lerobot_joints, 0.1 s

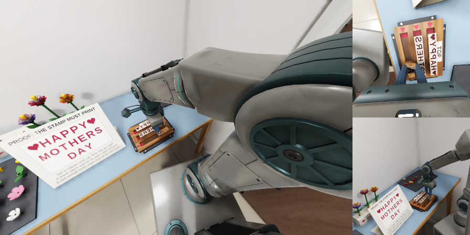R joints -13 -11 14 133 3 57 -79, 308 136 78, 0 0 -100, 97 23 0, 23. Torso joints 327. Camera -5 129 532, 59 -18 -79, -28 -96 0
{"j1.pos": -12.8, "j2.pos": -10.8, "j3.pos": 14.0, "j4.pos": 133.2, "j5.pos": 3.3, "j6.pos": 57.4, "j7.pos": -78.5, "grip.pos": 21, "t1.pos": 327.3}

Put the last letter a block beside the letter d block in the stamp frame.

{"j1.pos": -14.3, "j2.pos": -10.6, "j3.pos": 15.0, "j4.pos": 134.9, "j5.pos": 3.7, "j6.pos": 55.7, "j7.pos": -80.3, "grip.pos": 0, "t1.pos": 327.3}
